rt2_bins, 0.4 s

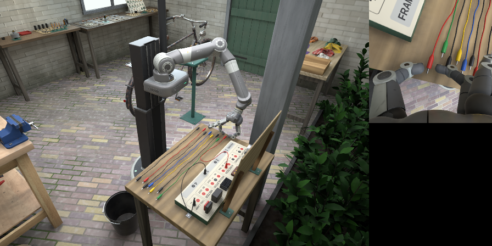R 530 40 14, -15 -53 -83, -94 -18 28, 24, tips 0 -26 158, 30 122 159, 0 21 160, -30 125 157. Base. Camera 973 -1177 1039, -43 68 -59, 84 54 1

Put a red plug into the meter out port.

0 128 125 144 163 133 119 216 128 132 127 128 129 127 128 129 128 128 128 128 128 128 128
